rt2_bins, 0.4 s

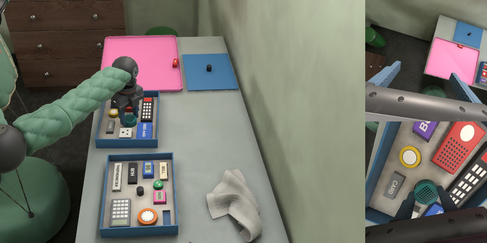R 638 -319 36, 0 0 -100, 79 62 0, 50. L 584 386 478, 43 0 -90, 0 -100 0, 110. Base. Camera 659 -1447 966, 12 75 -65, 99 -14 2

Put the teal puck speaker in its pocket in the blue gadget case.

0 128 128 128 128 128 128 105 128 128 128 128 128 128 0 128 128 128
